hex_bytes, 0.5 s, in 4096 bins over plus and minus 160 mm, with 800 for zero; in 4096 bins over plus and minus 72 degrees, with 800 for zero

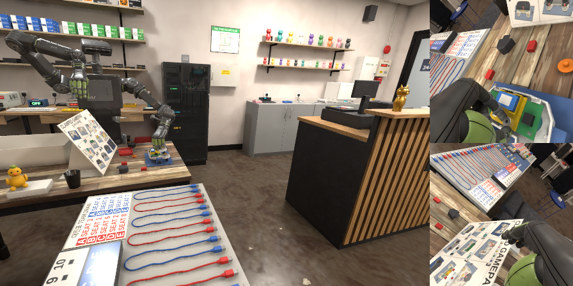R -709 138 1130, 0 100 0, 41 0 -91, 96, tips 15 -12 123, 21 106 124, 4 106 125, -13 107 122, -28 104 102. L -327 440 1148, 1 100 1, 31 -1 95, 0, tips 14 -36 123, 16 -58 124, 6 -44 71, -10 -40 63, -21 -39 56. Base. Camera 1244, 1 32 95, 100 -4 0

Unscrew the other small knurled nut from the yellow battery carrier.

8037F87FD8008008000008008008008008008008008008008008008008008008008208277F7802815235FFF8157E07FF8098217F68027FE7C68027F57CD7F77F97DF800800800
